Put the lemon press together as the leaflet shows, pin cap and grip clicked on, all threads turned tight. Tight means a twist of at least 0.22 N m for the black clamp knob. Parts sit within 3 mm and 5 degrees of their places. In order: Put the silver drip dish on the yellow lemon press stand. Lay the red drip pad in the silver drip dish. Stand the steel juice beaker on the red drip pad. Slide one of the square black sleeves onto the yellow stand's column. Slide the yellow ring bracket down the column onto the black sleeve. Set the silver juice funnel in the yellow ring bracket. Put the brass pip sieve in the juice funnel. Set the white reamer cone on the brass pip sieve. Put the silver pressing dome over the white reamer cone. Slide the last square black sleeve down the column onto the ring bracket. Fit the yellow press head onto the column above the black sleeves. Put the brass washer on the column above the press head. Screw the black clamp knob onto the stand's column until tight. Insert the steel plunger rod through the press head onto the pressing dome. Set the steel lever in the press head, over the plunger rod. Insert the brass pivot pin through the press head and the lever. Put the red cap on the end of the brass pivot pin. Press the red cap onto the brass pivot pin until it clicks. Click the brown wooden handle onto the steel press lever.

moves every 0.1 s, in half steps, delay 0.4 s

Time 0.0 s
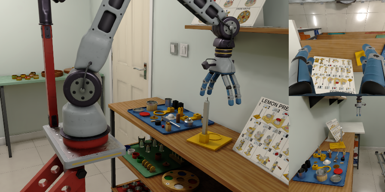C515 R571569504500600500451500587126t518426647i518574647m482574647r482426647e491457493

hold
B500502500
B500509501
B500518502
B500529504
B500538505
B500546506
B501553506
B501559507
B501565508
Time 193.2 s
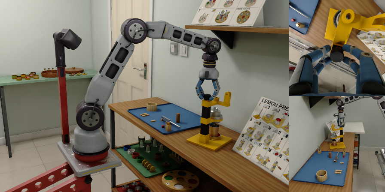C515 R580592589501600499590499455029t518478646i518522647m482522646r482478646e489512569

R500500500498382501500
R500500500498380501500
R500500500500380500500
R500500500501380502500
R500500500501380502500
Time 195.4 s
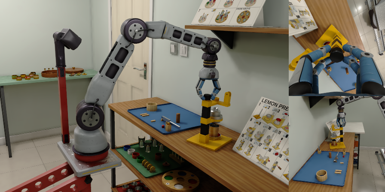C515 R580592589501600499400501497029t518478646i518522647m482522646r482478647e489512569

R500500500500510500500t500504500m500496500r500503500
R500500500500520500500t500502500i500496499r500504499
R500500500500546500500t500509496i500486494m500487495r500514494
R500500500500580500500t500509496i500486494m500487495r500515494
R500500500500608500500t500509496m500487495
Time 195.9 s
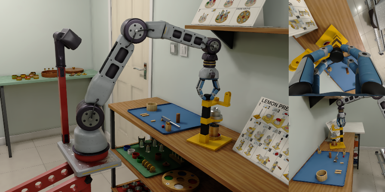C515 R580592589501600499400501498018t518483646i518517647m482518646r482483647e489512569

R500498500500618500500i500488495m500488495r500513495
R500498500500620500500t500510496i500486494m500486494r500515494
R500498500500620500500t500511495i500484493m500484493r500517493
R500498500499620498500t500512495i500482492m500482492r500518492
R500498500499620498500i500483492m500483492
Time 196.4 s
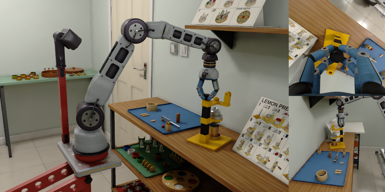C515 R580592589501600499412501547010t518486645i518512645m482514645r482487645e489512569

R499498498500620500500t500511495r500516492
R499498498502620499500t500510496i500485493m500485493r500516493
R500498500500620500500
R498498501500620500500r500515494
R500498500500620500500
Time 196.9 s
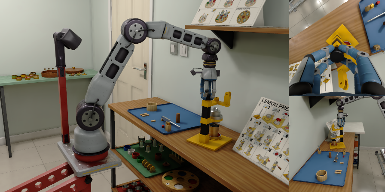C515 R580592589501600499505501600009t519487645i518512645m482513645r482488645e489512569

R499498498499620498500t499509496i500486494m500486494r500514494
R499498498499620498500i500487494
R498498499499620498500t499508496m500487494r500513494
R498498501500620500500
R500498500500620500500
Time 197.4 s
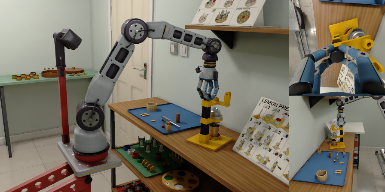C515 R580592589500600499583500555009t519487645i518512645m482514645r482488645e489512569

R499498498500620500500t500510496i500484493m500483493r500515493
R499498498499620498500t500512495i500483492m500482492r500517492
R498498499499620498500t500511496i500484493m500483493r500516493
R498498501499620498500t500512495i500482492m500482492r500518492
R498498501500620500500i500483492
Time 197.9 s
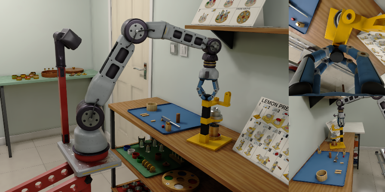C515 R580592589500600499585499448010t518486645i518512645m482514645r482488645e489512569

R499498498500620500500t499511496i500484493m500484493r500516493
R499498498500620500500t499510495i500485493m500485493r500515493
R498498499499620498500t499509496i500486494m500486494r500514494
R498498501499620498500t500509496i500487495m500487494
R498498501500620500500
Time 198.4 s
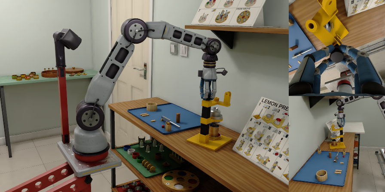C515 R580592589500600499499499400009t519487645i518512645m482513645r482488645e489512569

R500498500500596500500m500486494
R500498500500552500500
hold
hold
hold
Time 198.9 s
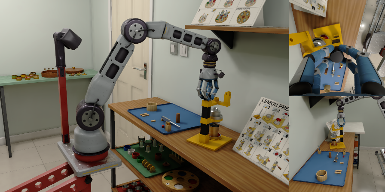C515 R580592589501600499414500449010t519486645i518512645m482513645r482487645e489512569

hold
hold
Rm501487494r501513494
R499496498
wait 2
Rt500505498i500494497m500493497r500507497
R500496500500496500500t500501500i500500501m500500501r500501500
R500496500500484500500t500499500i500501500m500501500r500499500
R500498500500466500500
R500500500500432500500t500499499i500500499m500501499r500500499
R500500500500402500500t500498499i500500499r500500499
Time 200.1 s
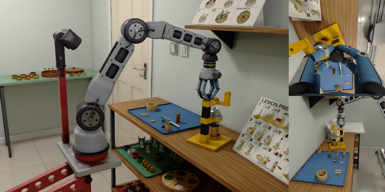C515 R580592589501600499408500461010t519486645i518512645m482514645r482487646e489512569

R498500501500384500500t500495500i500504499m500505500r500497499
R500500500500382500500t500495501i500506500m500507501r500495500
R500500500501380502500t500495501i500507500m500508501r500494500
R500500500499380502500i500504501m500503501r500497501
R500500500500380500500
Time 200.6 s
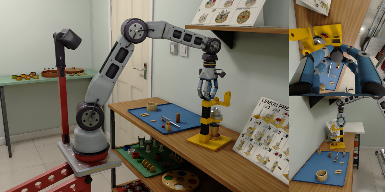C515 R580592589501600499433500426015t519484645i518516646m482515645r482483646e489512569

R500500500500380500500
R499500498500380500500i500499500
R500500500500382500500
R500500500500382500500
R500500500501380502500
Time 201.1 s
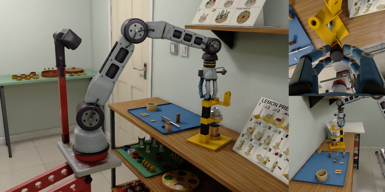C515 R580592589501600499529499404029t519478646i518523646m482522646r482478646e489512569

R500500500499380502500
R500500500500380500500
R500500500500380500500
R500500500500380500500
R500502500498382501500
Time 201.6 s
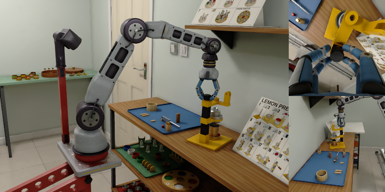C515 R580592589501600499594499466028t519478646i518522646m482522646r482478646e489512569

R500500500500382500500
R500500500501380502500
R500500500501380502500
R500500500498380501500
R500498500500380500500
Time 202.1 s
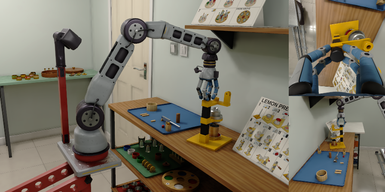C515 R580592589501600499571500571028t519478646i518522646m482522646r482478646e489512569

R500500500500380500500
R500500500500382500500
R500500500500382500500
R500500500500380500500
R500500500498380501500
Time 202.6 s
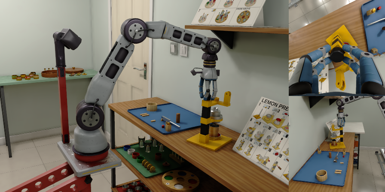C515 R580592589501600499475501597028t519478646i518522646m482522646r482478646e489512569

R500500500498388501500
R500500500500426500500
hold
R500500500500494500500
hold
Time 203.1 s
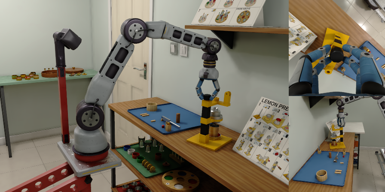C515 R580592589501600499404501529028t519478646i518522646m482522646r482478646e489512569

hold
R500500500500502500500t499502500i500497500m500497500r500503500
Rt499504500i500495500m500495500r500505500
R500500500500502500500
R500500500500504500500t500503501i500495500m500495500r500505500
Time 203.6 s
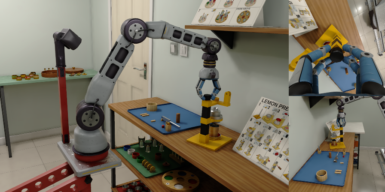C515 R580592589501600499400501496028t519478646i518522646m482522646r482478646e489512569

R500500500500514500500t500504501
R500500500500530500500t501500500i500499500m500499500r500501500
R500500500500564500500t500505498i500491497m500491497r500509497
R500500500500596500500t500507497i500488495m500488495r500512495
R500500500500616500500t500510496i500484493m500483493r500517493
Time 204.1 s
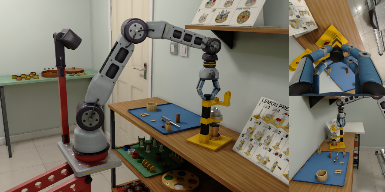C515 R580592589501600499400501497020t518482646i518518647m482518646r482482647e489512569

R499498498500620500500i500486494m500485493r500515493
R499498498499620498500t500509496i500485494m500484493r500516493
R499498498499620498500t500509496i500485493m500483492r500517492
R499498498500620500500r500516493
R499498498500620500500m500484493
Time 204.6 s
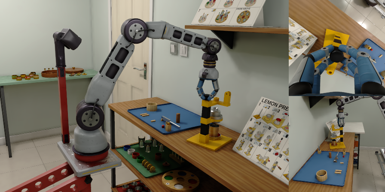C515 R580592589500600499417501555010t518486646i518512645m482514646r482487646e489512569

R499498498500620500500
R499498498499620498500m500483492r500516492
R499498498499620498500
R498498499500620500500
R498498499502622499500
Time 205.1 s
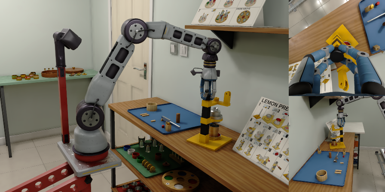C515 R580592589500600499494501600009t519486645i518512645m482513645r482487645e489512569

R499498498500622500500
R499498498499620498500t500510496i500484492m500482492r500517492
R498498499500620500500
R498498499500620500500r500518492
R498498499500620500500i500483492
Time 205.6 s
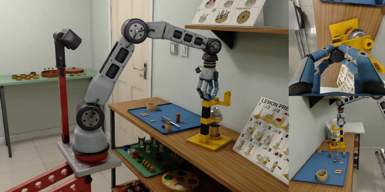C515 R580592589500600499588500547009t519487645i518512645m482513645r482488645e489512569

R498498499499620498500t499509496r500517492
R498498499499620498500
R498498499500620500500
R498498499500620500500
R498498499500622500500
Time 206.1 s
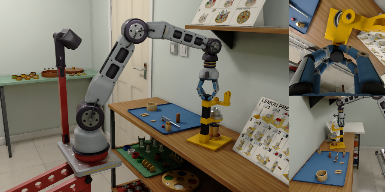C515 R580593589500600499590500457009t519487645i518512645m482513645r482488645e489512569

R498498501500622500500
R498498501500620500500
R500498500500620500500
R500498500500620500500
R500498500500612500500t500508496i500487494m500485493r500515493
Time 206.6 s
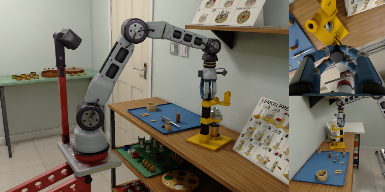C515 R580593589501600499499499400009t519486645i518512645m482513645r482488645e489512569

R500498500499574498500t500507497i500489495m500487494r500513494
R500498500500532500500t500506498i500490496m500488495r500512495
R500498500500506500500t499507497i500488495m500487494r500513494
Rt499509496i500487494m500485493r500515493
Rt500510496i500484493m500483492r500517492
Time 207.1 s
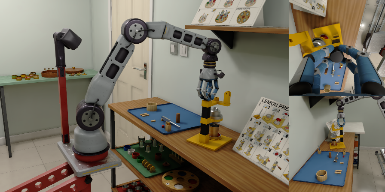C515 R580593589500600499419500441009t519486645i518512645m482513645r482487645e489512569

Rt500505498i500492497m500491497r500509497
Rt500499500i500500501m500500501r500500501
R500498500500492500500i500501500m500501500r500499500
R500498500500478500500t500499500
R500500500500450500500t500499500i500501499m500501499r500500499
R500500500500414500500r500499500
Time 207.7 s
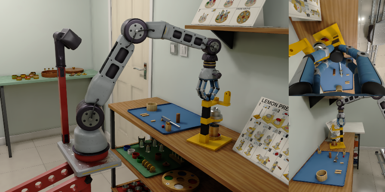C515 R580593589501600499408500461010t519486645i518512645m482513646r482487646e489512569

R500500500500390500500t500496500i500503499m500504500r500497499
R500500500500382500500m500505500r500497499
R500500500500382500500t500497500m500505500
R499500498500380500500i500502500r500498500
R499500498498380501500t500499501i500503501m500502501r500498501
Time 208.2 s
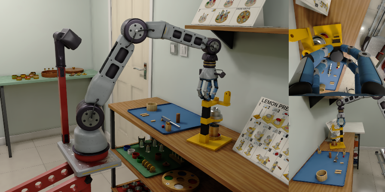C515 R580592589501600499425500433016t519484645i518516646m482515645r482484646e489512569

R500500500498380501500t500499501i500503501r500498501
R501500502501380502500t500499501i500503501m500501501r500498501
R500500500501380502500i500502501
R500500500500380500500t500499500
R500500500500382500500
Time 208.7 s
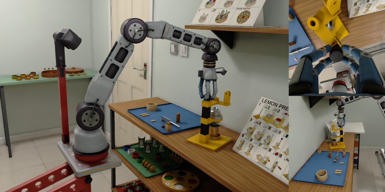C515 R580592589501600499528499404024t519480646i518519645m482521646r482480646e489512569

R500500500500382500500
R500500500501380502500
R500500500500380500500
R500500500500380500500
R500500500498380501500
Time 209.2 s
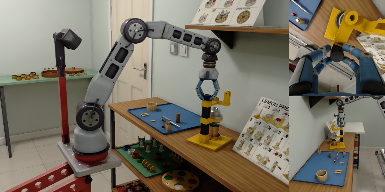C515 R580592589501600499594499465027t519478646i518522647m482522647r482479646e489512569

R500500500498380501500
R500500500501382502500
R499500498501382502500
R500500500500380500500
R500500500500380500500
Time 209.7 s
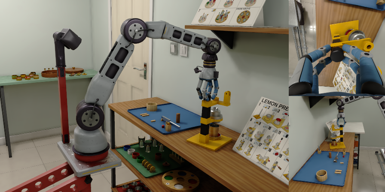C515 R580592589501600499571500571028t519478646i518522647m482522647r482479646e489512569

R500500500500380500500
R500502500498380501500
R498500501500380500500
R500500500500382500500
R500500500500382500500
